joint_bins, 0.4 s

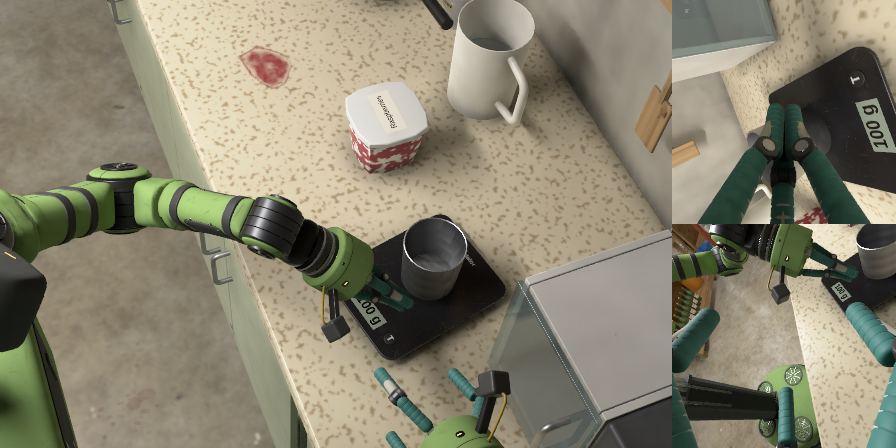R joints 56 39 -28 90 -62 88 -51, 488 -105 259, -9 91 -40, 99 10 0, 102. L joints 41 30 -41 115 34 -76 144, 575 74 111, 68 -35 -65, -73 -16 -67, 2. Torso joints 743. Camera 204 -493 1319, 23 49 -84, 93 -37 4

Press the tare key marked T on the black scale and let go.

128 128 128 129 128 128 128 255 112 132 122 120 126 156 121 0 128
